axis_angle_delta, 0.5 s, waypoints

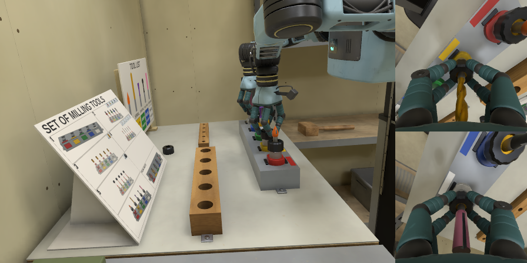R 333 -286 114, 0 -1 -100, 83 55 0, 16, tips 20 -15 129, 19 17 130, -19 17 130, -19 -17 130. L 326 14 116, 0 0 -100, 71 70 0, 14, tips 20 15 129, 19 -15 130, -19 -17 130, -19 18 130. Base. Camera 474 827 376, 7 -95 -29, -100 -5 -9

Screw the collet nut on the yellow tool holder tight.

right position: 0.0 0.0 0.2; rotation: 0.00 -0.01 -1.00 66.7; gripper: 0.1; thumb: -0.2 2.1 -1.0; index: 0.0 -3.4 -2.0; middle: 0.0 -3.4 -2.0; ring: 0.0 3.4 -2.0
left position: 0.0 -0.1 -0.1; rotation: 0.00 -0.01 -1.00 55.3; gripper: 0.0; thumb: -0.1 -2.1 -1.0; index: 0.0 3.4 -2.0; middle: 0.0 3.2 -1.9; ring: 0.0 -3.5 -2.0
base: 0.0 0.0 0.0
